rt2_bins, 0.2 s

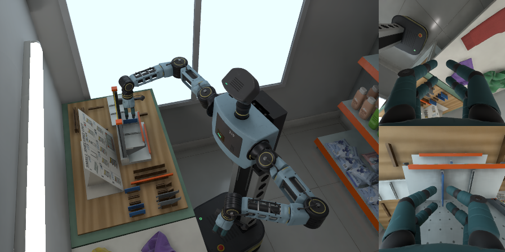R 391 -538 214, 5 4 -100, 30 95 5, 16, tips 18 -17 131, 19 16 131, -19 16 131, -19 -16 130. L 357 311 251, 7 -11 -99, 87 49 0, 15, tips 19 15 131, 19 -16 131, -19 -15 131, -19 16 131. Base. Camera 853 808 1611, -37 -58 -73, -85 52 2

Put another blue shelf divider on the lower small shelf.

0 130 142 134 128 128 128 218 128 128 128 128 128 128 128 128 128 128 128 128 128 128 128 128 128 128 221 128 128 128 128 128 128 128 128 128 128 128 128 128 128 128
